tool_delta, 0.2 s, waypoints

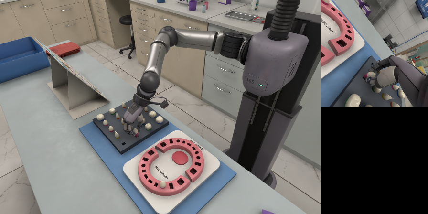R -126 585 566, 0 100 0, -78 0 -63, 13, tips 13 25 105, 20 50 106, 6 51 106, -8 34 55. Base. Camera 645, -3 64 77, 100 5 0

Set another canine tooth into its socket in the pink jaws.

R524510473500500517487t501514496i499494498m499496498r500500497 B500500500
